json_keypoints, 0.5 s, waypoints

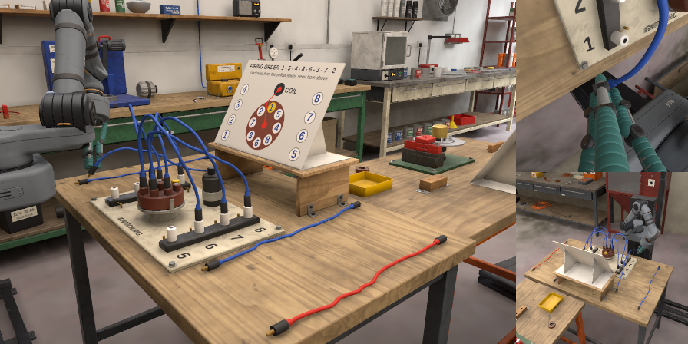R 299 136 116, -24 -45 -86, 51 -81 28, 19. Base. Camera -45 -1110 446, 58 76 -29, 79 -61 -1
{"arm": {"points": [327.9, 189.9, 218.7, 288.8, 151.8, 110.1, 308.5, 120.2, 121.0]}, "base": [0.0, 0.0, 0.000]}

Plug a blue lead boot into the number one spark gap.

{"arm": {"points": [322.9, 164.5, 230.6, 320.5, 90.6, 135.5, 321.8, 75.8, 149.1]}}
